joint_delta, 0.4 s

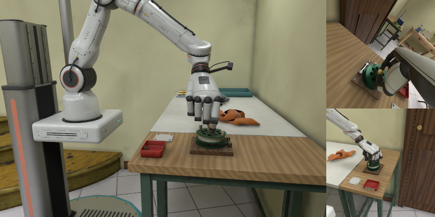R joints 4 20 108 -64 63 93, 605 -161 67, 2 0 -100, 11 -99 0, 8, tips 25 46 154, 25 85 156, 9 64 89, -14 61 80, -31 59 73. Torso joints 443. Base. Camera 564 -911 310, -15 96 -22, 99 15 -2

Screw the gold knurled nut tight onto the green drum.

R503654263529884604492t501509497i502492497m500500500r500500500l501500500 B500500500
